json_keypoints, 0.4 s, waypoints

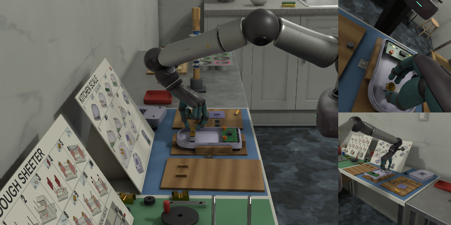R 529 143 58, 1 0 -100, -100 -5 -1, 22, tips 15 28 124, 24 66 125, 6 65 125, -10 40 66, -21 39 60. Base. Camera 60 1636 641, 33 -89 -33, -94 -34 -2
{"arm": {"points": [527.9, 143.6, 178.2, 550.4, 144.6, 58.4, 508.2, 142.3, 58.0], "thumb": [15.4, 28.3, 124.1], "index": [24.2, 65.5, 125.0], "middle": [6.0, 65.5, 124.7], "ring": [-10.0, 39.9, 65.7], "little": [-21.5, 39.4, 59.5]}, "base": [0.0, 0.0, 0.000]}

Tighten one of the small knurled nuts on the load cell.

{"arm": {"points": [528.8, 143.5, 178.3, 539.7, 161.8, 58.4, 518.4, 126.0, 58.2], "thumb": [15.5, 27.8, 124.1], "index": [24.2, 65.6, 125.0], "middle": [5.9, 65.0, 124.7], "ring": [-10.1, 39.9, 65.3], "little": [-20.9, 38.7, 58.9]}}
